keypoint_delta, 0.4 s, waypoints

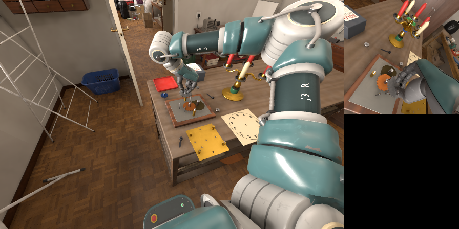R 65 341 436, 0 100 0, 97 0 24, 7, tips 15 34 124, 24 57 125, 6 56 125, -10 43 55, -22 42 51. Base. Head -20 50. Camera 1353, 0 77 64, 100 0 0

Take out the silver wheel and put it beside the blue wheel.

R468541606511500494491500503t501509497i499495498m500496498r500499500l501500501 B500500500
